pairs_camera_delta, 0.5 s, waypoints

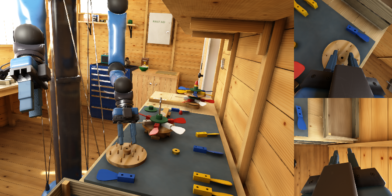R -279 27 470, 25 89 -38, 3 -40 -92, 30. L -71 159 717, 12 93 -34, -96 1 -30, 36. Base. Camera 432, 8 -96 -27

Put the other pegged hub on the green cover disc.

R: position x=+0 y=+0 z=+0 | L: position x=-4 y=+29 z=+8 rotation rx=+0.0 ry=-0.4 rz=+0.2 grip=-36 | base forward=+0 left=+0 turn_left=+0.0
